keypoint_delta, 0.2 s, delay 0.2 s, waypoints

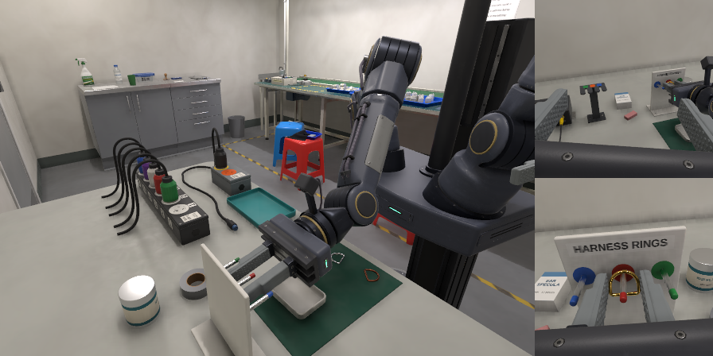R -42 297 300, -79 20 -57, -59 -1 81, 31. L 332 147 275, -94 7 -34, -33 12 94, 110. Camera 403, -1 42 91, 100 2 0

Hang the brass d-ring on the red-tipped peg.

R500500500493501509507501489 L500500500500500500500500500
